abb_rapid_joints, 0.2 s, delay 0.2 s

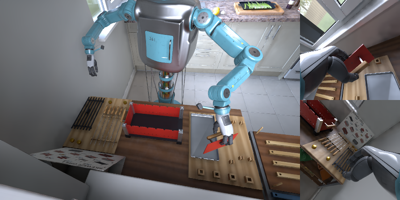R joints -24 70 14 116 72 -49 -7, 379 -401 237, 0 0 -100, 91 42 0, 26, tips 15 26 124, 22 68 126, 4 67 126. L joints 39 65 -41 93 34 -75 73, 495 512 249, 1 2 -100, -67 -74 -2, 39, tips 16 -19 124, 21 -73 125, 4 -74 126. Torso joints 424. Base. Camera 908 430 921, -53 -37 -76, -49 87 -8
T_ROB_R: MoveAbsJ [-23.6,70.2,13.8,115.7,72.0,-48.7,-6.9], vmax, fine, tool0;
T_ROB_R: g_MoveTo 26.0;
T_ROB_R: Set_thumb [15.0,26.2,124.0];
T_ROB_R: Set_index [21.5,67.6,125.7];
T_ROB_R: Set_middle [3.8,66.9,125.6];
T_ROB_L: MoveAbsJ [38.7,65.4,-41.3,93.3,33.8,-74.7,72.5], vmax, fine, tool0;
T_ROB_L: g_MoveTo 39.0;
T_ROB_L: Set_thumb [15.5,-19.4,124.4];
T_ROB_L: Set_index [21.5,-73.2,125.3];
T_ROB_L: Set_middle [3.9,-73.7,125.6];
Set_torso [423.5];
Set_base [0.0,0.0,0.0];

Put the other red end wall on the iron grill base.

T_ROB_R: MoveAbsJ [-23.8,70.1,13.9,115.8,72.1,-48.7,-7.0], vmax, fine, tool0;
T_ROB_R: g_MoveTo 26.3;
T_ROB_R: Set_thumb [14.9,26.2,124.0];
T_ROB_R: Set_index [21.5,67.5,125.7];
T_ROB_R: Set_middle [3.8,66.8,125.6];
T_ROB_L: MoveAbsJ [40.4,63.7,-42.5,93.7,37.7,-67.0,58.2], vmax, fine, tool0;
T_ROB_L: g_MoveTo 24.5;
T_ROB_L: Set_thumb [18.1,-52.9,114.0];
T_ROB_L: Set_index [20.6,-50.8,118.5];
T_ROB_L: Set_middle [4.3,-61.6,122.1];
Set_base [-0.2,0.0,0.0];
